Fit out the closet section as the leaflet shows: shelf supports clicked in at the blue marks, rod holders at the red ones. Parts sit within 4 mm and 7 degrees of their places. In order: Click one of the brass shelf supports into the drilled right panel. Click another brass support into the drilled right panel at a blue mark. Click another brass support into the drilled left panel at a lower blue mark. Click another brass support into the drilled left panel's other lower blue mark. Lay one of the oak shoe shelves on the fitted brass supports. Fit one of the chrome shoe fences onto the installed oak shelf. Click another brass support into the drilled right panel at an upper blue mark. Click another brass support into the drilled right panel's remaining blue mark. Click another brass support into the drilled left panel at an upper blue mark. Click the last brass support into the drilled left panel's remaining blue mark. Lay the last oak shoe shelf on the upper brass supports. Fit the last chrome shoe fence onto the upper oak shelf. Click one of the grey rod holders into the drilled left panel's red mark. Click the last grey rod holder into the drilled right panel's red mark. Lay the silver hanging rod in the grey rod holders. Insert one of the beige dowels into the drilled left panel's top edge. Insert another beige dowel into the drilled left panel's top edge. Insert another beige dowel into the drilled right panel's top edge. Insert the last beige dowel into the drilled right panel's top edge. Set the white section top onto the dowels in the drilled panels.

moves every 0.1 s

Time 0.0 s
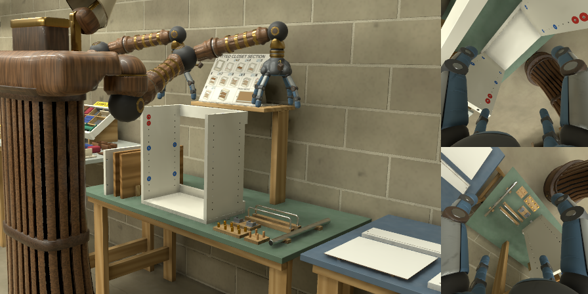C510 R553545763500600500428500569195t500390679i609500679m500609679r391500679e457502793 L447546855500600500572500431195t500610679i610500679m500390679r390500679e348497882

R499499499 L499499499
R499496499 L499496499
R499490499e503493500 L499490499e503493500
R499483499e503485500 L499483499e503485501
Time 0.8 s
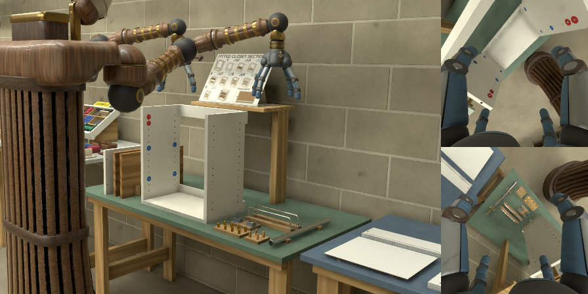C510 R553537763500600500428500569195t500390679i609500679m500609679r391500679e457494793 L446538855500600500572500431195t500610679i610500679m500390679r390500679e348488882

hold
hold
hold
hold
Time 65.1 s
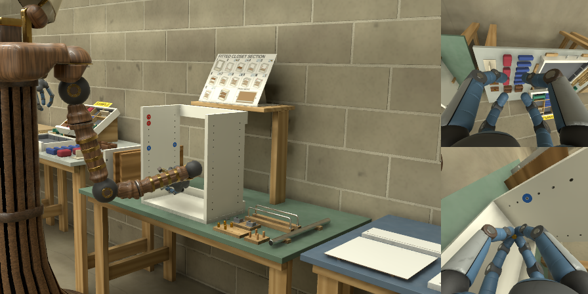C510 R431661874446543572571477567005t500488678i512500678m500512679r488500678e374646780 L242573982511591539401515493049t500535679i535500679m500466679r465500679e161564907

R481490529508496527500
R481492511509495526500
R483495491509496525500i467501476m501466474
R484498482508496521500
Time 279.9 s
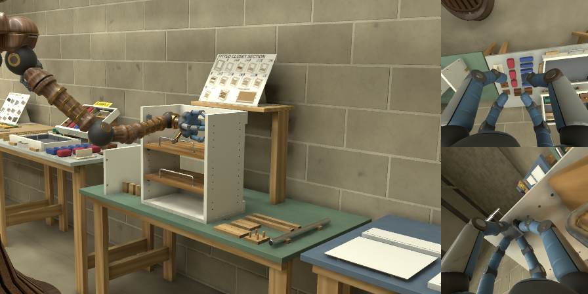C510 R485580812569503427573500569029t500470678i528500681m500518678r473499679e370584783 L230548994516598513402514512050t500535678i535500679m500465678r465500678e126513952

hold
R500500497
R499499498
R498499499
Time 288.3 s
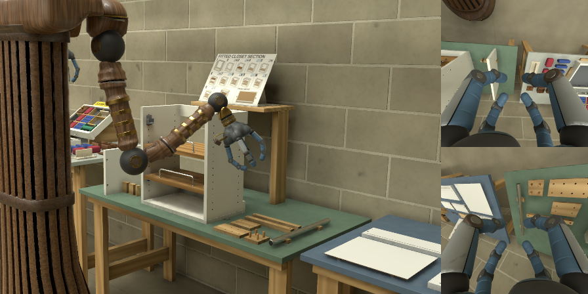C510 R534606753552584488508510599059t500461679i540500679m500539679r460500679e413602728 L295533929513598516401514492050t500535678i535500679m500465678r465500678e199498870

B513449513
B512454512
B510460510
B508466508
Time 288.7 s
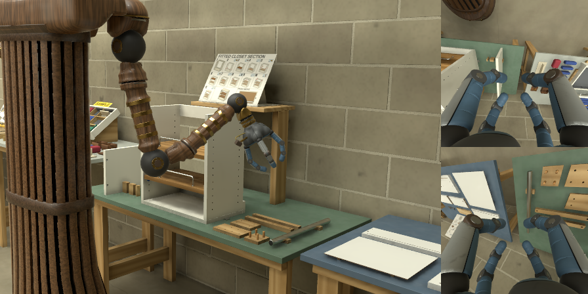C510 R553606751552585489504510599059t500461679i540500679m500539679r460500679e434602722 L308533918512598516402514489050t500535678i535500679m500465678r465500678e214498855

B507473507
B506480505
B504486503
hold
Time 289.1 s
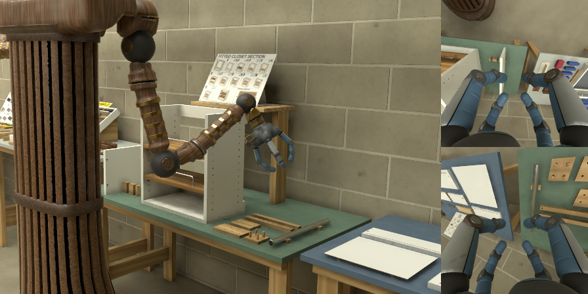C510 R560606751553585490503510599059t500461679i540500679m500539679r460500679e444602719 L313533915512598516402514488050t500535678i535500679m500465678r465500678e222498849

hold
hold
hold
hold
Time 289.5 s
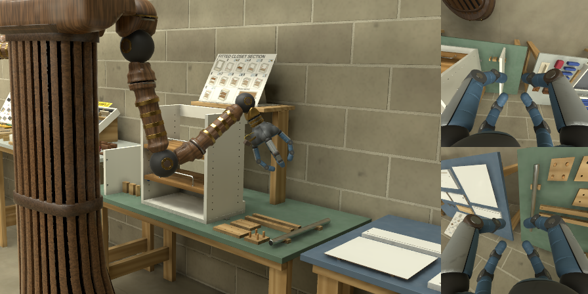C510 R559606751553584490503510599059t500461679i540500679m500539679r460500679e444602719 L312534915512598516402514488050t500535678i535500679m500465678r465500678e222498849

hold
hold
hold
hold
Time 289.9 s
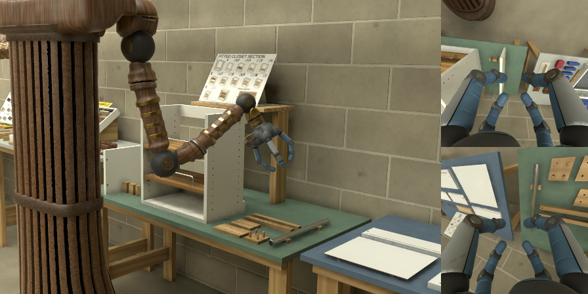C510 R560606751553584490503510599059t500461679i540500679m500539679r460500679e444602719 L313534915512598516402514488050t500535678i535500679m500465678r465500678e222498849

hold
R500500499
R502503501501500500500
R504506505502501501500
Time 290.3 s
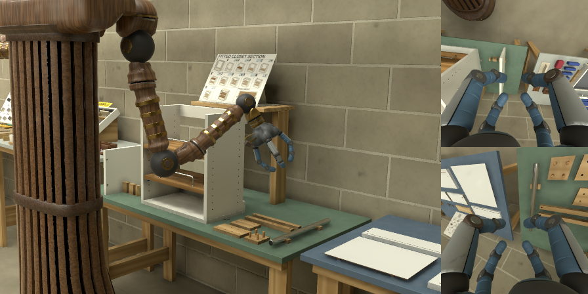C510 R560607752553585491503509600059t500461679i540500679m500539679r460500679e444602719 L312534915512598516402514488050t500535678i535500679m500465678r465500678e222498849

R506510509503502502500
R508513513504502502500e511497494
R509517517505502502500e513496493
R509520518506503503500e515495493
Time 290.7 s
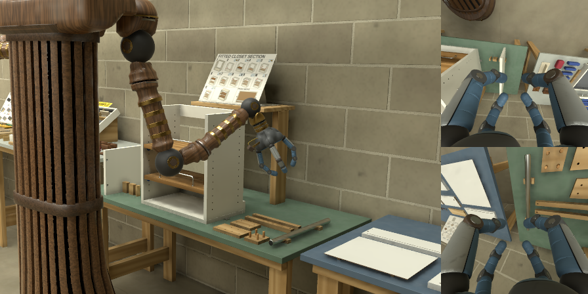C510 R564614759549587494507503600059t500461679i540500679m500539679r460500679e449601717 L312534915512598516402514488050t500535678i535500679m500465678r465500678e222498849

R509524521508504505500e517494494
R509527522508505506500e519493493
R509529523508507506500e521492493
R509531522509508507500e523491492
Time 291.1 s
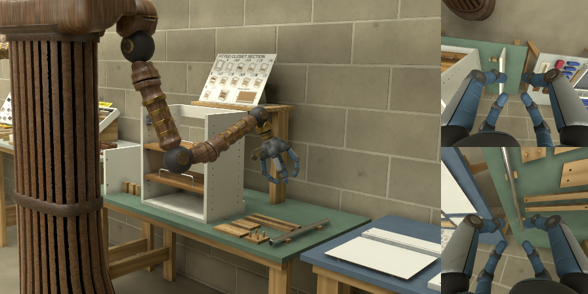C510 R567625768542591499516494599059t500461679i540500679m500539679r460500679e457598714 L312534915512598516402514488050t500535678i535500679m500465678r465500678e222498849

R507533520509510508500e524489492
R506534517508512509500e525488493
R506535515508513509500e526486494
R506535511507515509500e527485495
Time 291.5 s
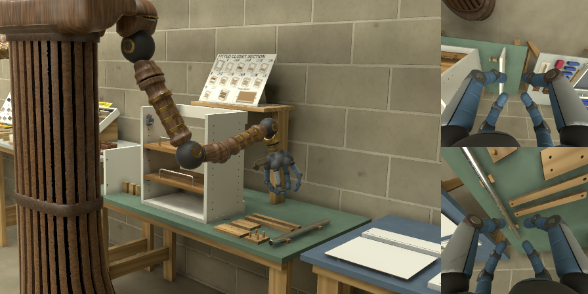C510 R570642778529596503538486591059t500461679i540500679m500540679r460500679e469592711 L312534915512598516402514488050t500535678i535500679m500465678r465500678e222498849

R506533507507517510500e528484496
R507531503506519510500e528483497
R507529499505521509500e527482498
R508526496504522509500e526482499
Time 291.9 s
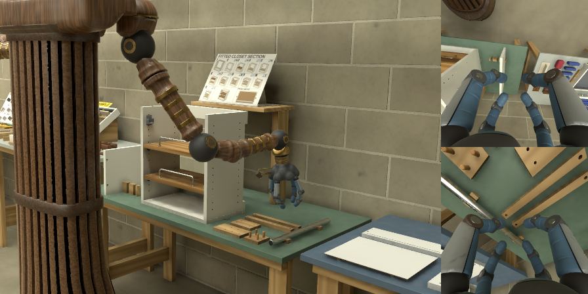C510 R573657779516599503566487574059t500461679i540500679m500540679r460500679e481585710 L313534915512598516402514488050t500535678i535500679m500465678r465500678e222498849

R509522492503522508500e526481500
R510518490502522507500e524481501
R512515488502522506500e523481502
R512512487501522505500e521482503
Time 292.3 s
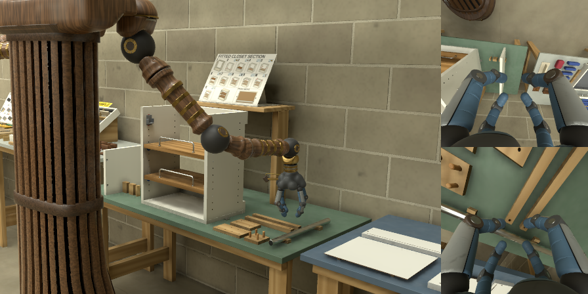C510 R577664776507600502586493550059t500461679i540500679m500540679r460500679e492577710 L313534915512598516402514488050t500535678i535500679m500465678r465500678e222498849

R513508486501521504500e519483503
R513506487501520503500e517484503
R513503487500518503500e515484504
R511501487500515502500e513487504
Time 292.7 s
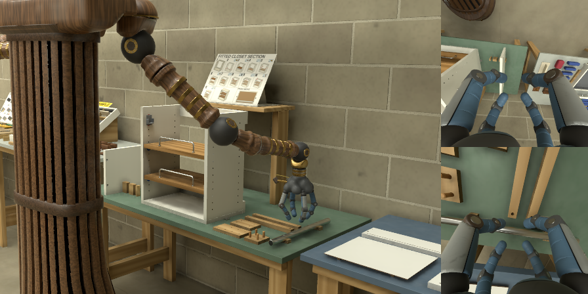C510 R583668769501600500598499518059t500461679i540500679m500540679r460500679e499569711 L313534915512598516402514488050t500535678i535500679m500465678r465500678e222498849

R510500490500513501500e511489503
R508500492500511501500e509491504
R506499493500508501500e506493503
R504499495500505500500e504495502
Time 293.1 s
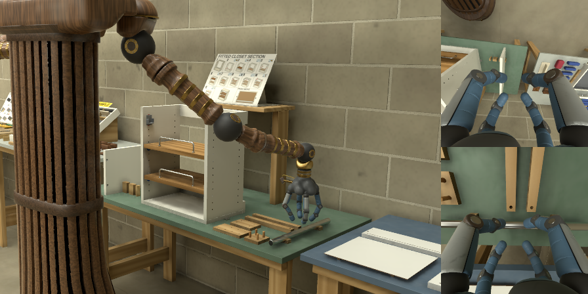C510 R587668766500600500600500503059t500461679i540500679m500540679r460500679e503566712 L313534915512598516402514488050t500535678i535500679m500465678r465500678e222498849

R501499498
hold
R500499499500500500500
hold
hold
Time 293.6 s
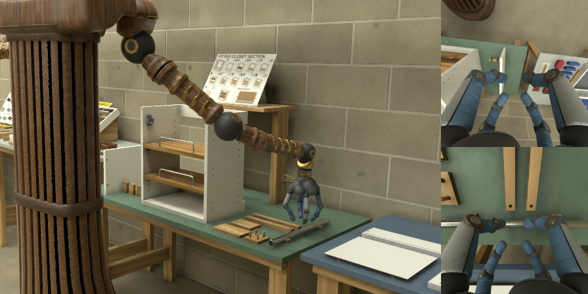C510 R587668765500600500600500501059t500461679i540500679m500540679r460500679e504565712 L313534915512598516402514488050t500535678i535500679m500465678r465500678e222498849

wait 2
R498499499
hold
R499499500
hold
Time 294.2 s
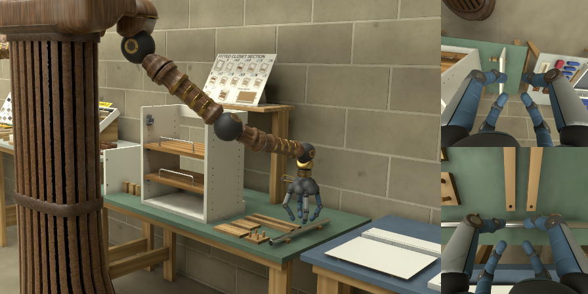C510 R587668766500600500600500502059t500461679i540500679m500540679r460500679e503565712 L313534915512598516402514488050t500535678i535500679m500465678r465500678e222498849

hold
R500508499
R500517499
R499521500
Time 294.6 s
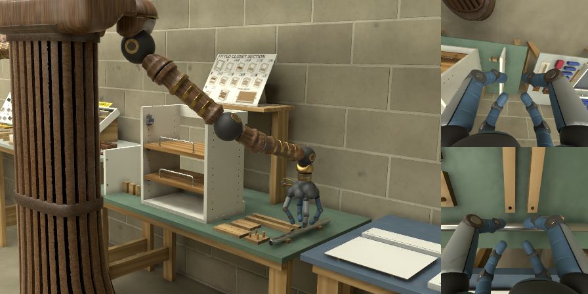C510 R587673766499600500600501501059t500461679i540500679m500540679r460500679e504565715 L313534915512598516402514488050t500535678i535500679m500465678r465500678e222498849

R500521500
R500519499
R499516499
R499509499
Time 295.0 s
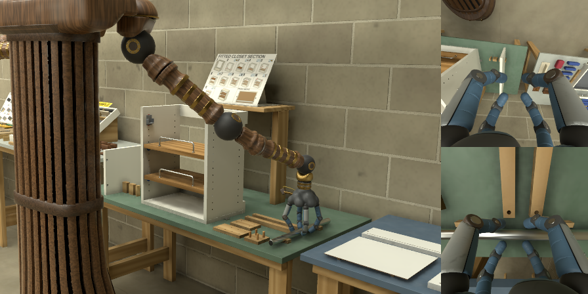C510 R587681766499600500600501502059t500461679i539500679m500539679r460500679e504566722 L313534915512598516402514488050t500535678i535500679m500465678r465500678e222498849

hold
hold
hold
Rt500505500i495500500m500495500r505500500
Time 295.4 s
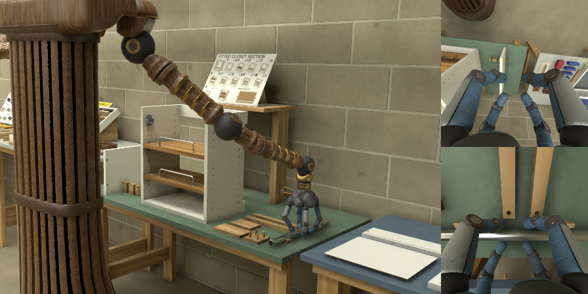C510 R587682766500600500600500501059t500461679i539500679m500539679r460500679e504566722 L313534915512598516402514488050t500535678i535500679m500465678r465500678e222498849

Rt500511500i489500500m500489500r511500500
Rt500512500i488500500m500488500r511500500
Rt500502499i496500499m500496499r504500499
Rt500509495i486500493m500485493r514500493
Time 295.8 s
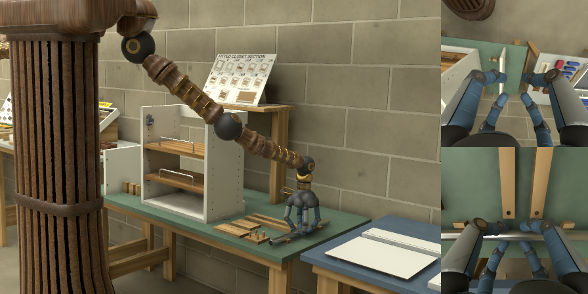C510 R587682766500600500600500502040t500471679i530500679m500530679r469500679e504566722 L313534915512598516402514488050t500535678i535500679m500465678r465500678e222498849

Rt500517491i476500487m500475486r524500487
Rt500523488i469500481m501469481r531500482
Ri472503483m504472483r528497484
Ri477507486m508475485r525493485
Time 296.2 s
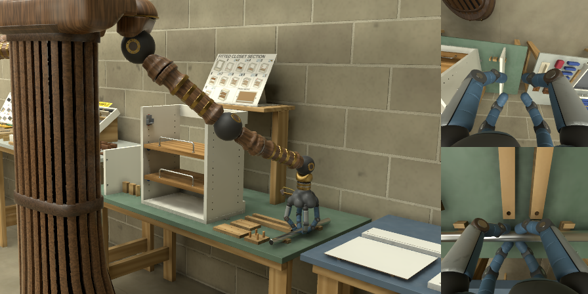C510 R587682766500600500600500501027t500475676i520495674m494522675r478506675e504566722 L313534915512598516402514488050t500535678i535500679m500465678r465500678e222498849

Rt500519489i480509488r524490486
Ri480510488m510475485r524489486
Ri480511488r524488486
Ri480512488r523487486
R500494499m511476486r523486486
R500485499i480513488m512476486r523485486
R499476499i481514488r523484486
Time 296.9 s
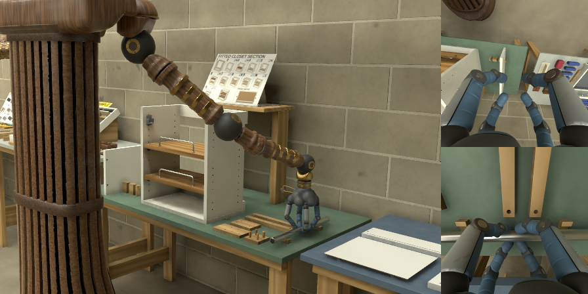C510 R587679766500600500600500501027t500475676i520495674m495522675r478505675e503566720 L313534915512598516402514488050t500535678i535500679m500465678r465500678e222498849

R498469500500499499500t499519489i481515488m512477486r522483486e500497479
R496461502499496498500e500496475
R493454504498490496500t499519489i481517488m513477486r522481486e499496472
R490450506497486495500t499519489i481518488r521480486
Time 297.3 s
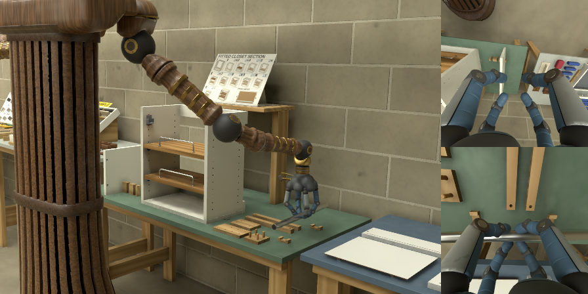C510 R586662767505600498600496509027t500475676i520495674m495522675r478505675e502566707 L313533915512598516402514488050t500535678i535500679m500465678r465500678e222498849

R488446508496483494500
R487443509496482493500t499519489i481519488m514478486r521479486e502489476
R486442509496481493500e505485477
R485442508496481493500t499518489i482520488m515478486e506483480
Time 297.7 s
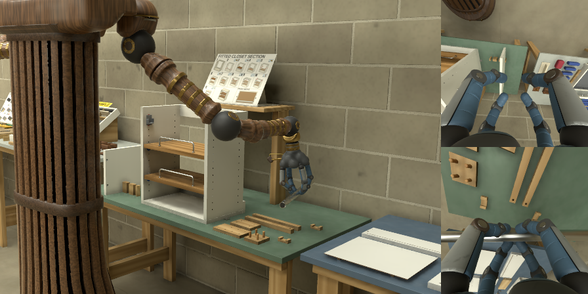C510 R581637770517598495592486536028t500475676i520495674m495522675r478505675e501562694 L313534915512598516402514488050t500535678i535500679m500465678r465500678e222498849

R483442509497482494500e507482481
R481443509498482495500t499519489i481521488m516477486e508481483
R480443508498482497500t499519489r522479486e508480485
R480443508499482498500t499519489m517477485e509477486
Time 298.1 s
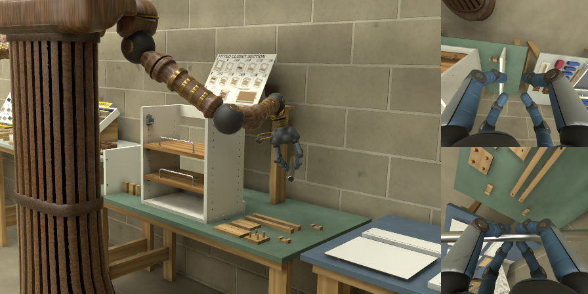C510 R573612774528596498577479560028t500475676i521495674m495523675r478505675e503554685 L313533915512598516402514488050t500535678i535500679m500465678r465500678e222498849

R479444508500483498500t499519489m518477485e509477487
R478444508501483498500t498519489r521479486e509477489
R478444508501483499500t498519489m518477485e509477491
R477444508501483500500t498519488e511474494
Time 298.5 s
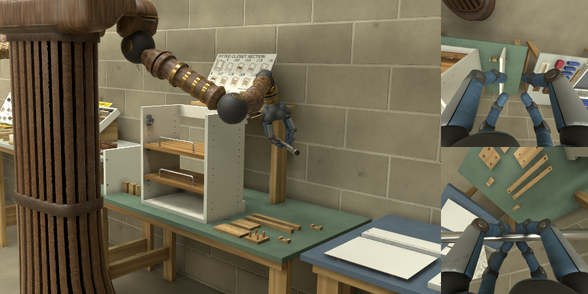C510 R564587778531595506558476578028t500475676i521495675m496523675r478505675e506544679 L313533915512598516402514488050t500535678i535500679m500465678r465500678e222498849

R476444508501484500500t498519489m519477486e511475496
R474446510502484500500t498519489m519477485e511476499
R471449513502484501500t498519489m520477485e512476503
R468451516501484501500t498519489r520479487e514476508
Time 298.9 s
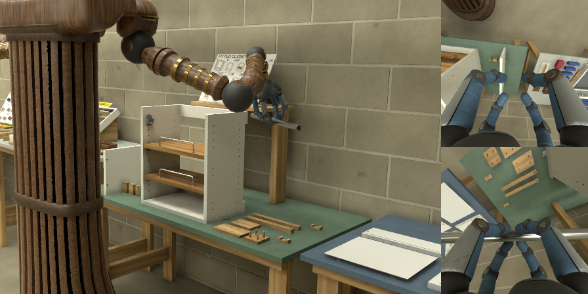C510 R552563783529594515537474589028t500475676i521495675m496523676r478505675e511533677 L313533915512598516402514488050t500535678i535500679m500465678r465500678e222498849

R464455520500485501500t498519489e516478513
R460461524500486502500t498519489e518478520
R457467528500487502500t498519489i481520487e518481527
R455474531499488502500t498519489e519482534
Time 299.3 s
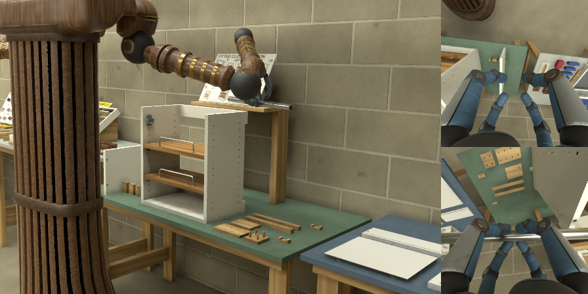C510 R535546794524595521518474595028t500475676i521495675m496523676r478505675e518524685 L313533915512598516402514488050t500535678i535500679m500465678r465500678e222498849

R453481534499489502500t498519488e518484540
R452488536498491502500t498519489e518487544
R452494536498493503500t498519489e515489550
R452499537498494503500t498519488i480521487e513484551
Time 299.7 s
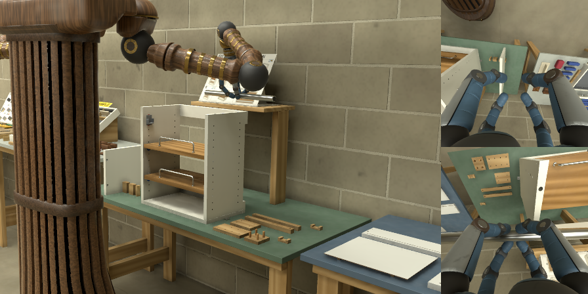C510 R514541810519596521505478597028t500475676i521495675m496523676r478505675e526517704 L313534915512598516402514488050t500535678i535500679m500465678r465500678e222498849

R453502536498495503500t498519488e512472546
R454502534498495503500t498519488e508476549
R453502532498495504500t498520488m520476484r521478486e506473547
R453503531498496504500t498520488e503470548 L500499498
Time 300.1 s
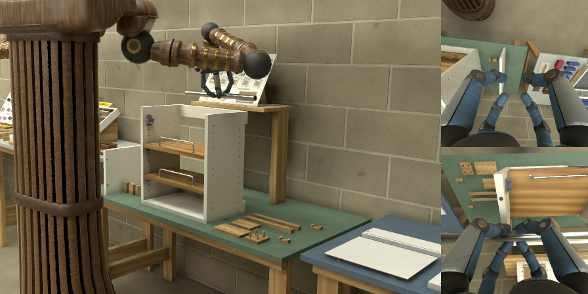C510 R496542824515597519500481598028t500476676i521495675m496523676r478505675e530505725 L312534915512598516402514488050t500535678i535500679m500465678r465500678e222498849

R452503530498497505500t498520488r522478486e500465547
R449503529498497506500t498520488e496477550
R447503525498498508500t498520488e492496551
R446504521498499510500t498520488r521478486e490508547
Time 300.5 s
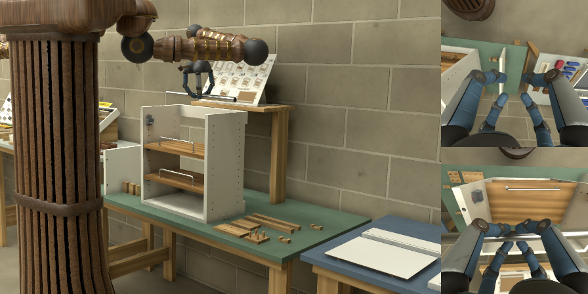C510 R470545839505599514497486599028t500476676i521495675m497523676r478505675e528496748 L312534915512598516402514488050t500535678i535500679m500465678r465500678e222498849

R448504516498500511500t498520488e489513541
R453505511498501511500t498520488e489515534
R467508506499500508500t498520488e491514523
R482510503500500505500t498520488
